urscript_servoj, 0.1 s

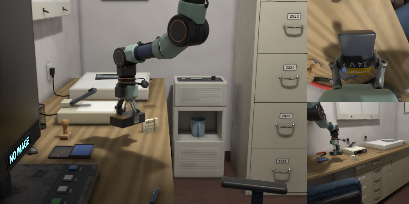R joints 60 3 73 0 -77 -94, 173 -292 96, 0 1 -100, -56 83 1, 69. Torso joints 527. Base. Camera 435 1120 521, -24 -94 -24, -97 25 0
servoj([1.0411, 0.0507, 1.2809, 0.0054, -1.3378, -1.6389])
rq_move(70)
set_torso([0.527])
set_base([0.000, 0.000, 0.0000])

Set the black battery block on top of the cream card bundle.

servoj([1.1649, 0.1176, 1.2041, 0.0000, -1.3204, -1.6574])
rq_move(96)
